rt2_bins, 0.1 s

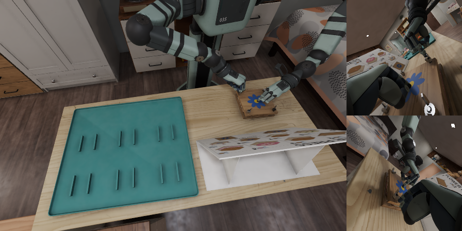R 410 -47 56, 19 22 -96, 62 73 29, 0, tips 17 37 67, 14 44 105, 5 36 62, -8 34 55. L 481 29 41, 2 -47 -88, -36 82 -44, 0, tips 18 -37 68, 15 -39 104, 5 -37 63, -9 -34 56. Base. Camera 797 -431 619, -51 10 -85, 25 97 -4

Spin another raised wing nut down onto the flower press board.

0 124 133 128 128 128 128 255 128 128 128 128 128 128 128 128 128 128 128 128 128 128 128 128 128 128 255 128 128 128 128 128 128 128 128 128 128 128 128 128 128 128
